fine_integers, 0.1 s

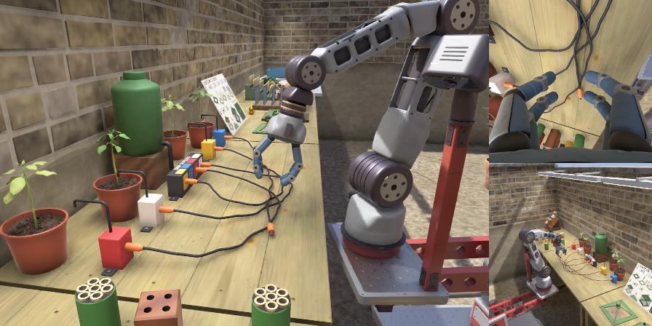R 616 84 102, 29 11 -95, -95 12 -27, 43, tips 19 -29 146, 18 30 146, -18 30 146, -18 -29 146. Base. Camera 686 881 409, 0 -95 -33, -100 1 -1
61573,8419,10186,-19077,21110,-1573,4324,1882,-2941,14626,1842,2982,14632,-1842,2972,14617,-1842,-2931,14641,0,0,0

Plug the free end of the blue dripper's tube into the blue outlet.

60910,13331,9479,-20095,20037,-1411,4314,1881,-2994,14646,1842,2951,14626,-1842,3007,14618,-1842,-2928,14630,0,-10,0
